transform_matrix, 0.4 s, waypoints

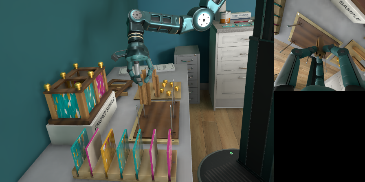R 565 -40 190, -2 1 -100, -48 -88 0, 21, tips 0 -16 152, 17 10 152, -18 11 152. Base. Camera 853 766 525, -29 -87 -40, -93 36 -11
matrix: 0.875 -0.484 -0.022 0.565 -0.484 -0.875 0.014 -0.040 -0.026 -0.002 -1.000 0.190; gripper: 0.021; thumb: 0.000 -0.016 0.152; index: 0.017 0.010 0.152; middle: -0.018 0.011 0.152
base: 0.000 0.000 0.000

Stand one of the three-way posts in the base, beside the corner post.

matrix: 0.880 -0.475 -0.016 0.564 -0.475 -0.880 0.008 -0.040 -0.018 0.001 -1.000 0.126; gripper: 0.006; thumb: 0.000 -0.013 0.151; index: 0.005 0.008 0.147; middle: -0.004 0.008 0.146
